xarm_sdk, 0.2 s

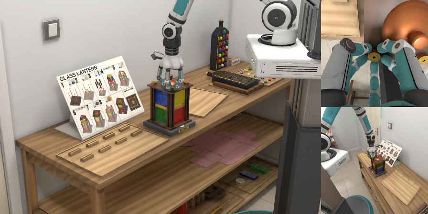R 471 -151 227, 0 1 -100, -100 -2 0, 28, tips 0 -22 146, 21 -7 146, 13 18 146, -13 17 145, -22 -8 145. Base. Camera 449 1872 988, 3 -92 -39, -100 -4 1
arm.set_servo_cartesian([470.8, -150.7, 227.3, 179.8, 0.4, -89.1])
arm.set_gripper_position(149)
arm.move_thumb(0.0, -22.1, 145.8)
arm.move_index(20.7, -6.7, 145.7)
arm.move_middle(12.6, 17.8, 145.9)
arm.move_ring(-13.1, 17.4, 145.3)
arm.move_little(-21.9, -7.6, 145.4)
base.move(0.0, 0.0, 0.0)

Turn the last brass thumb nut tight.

arm.set_servo_cartesian([470.7, -150.5, 226.1, 180.0, 0.3, -63.1])
arm.set_gripper_position(166)
arm.move_thumb(0.0, -23.4, 146.8)
arm.move_index(22.5, -7.6, 146.7)
arm.move_middle(13.4, 18.6, 146.8)
arm.move_ring(-13.4, 18.4, 145.9)
arm.move_little(-22.4, -7.3, 146.3)
base.move(0.0, -0.1, 0.0)
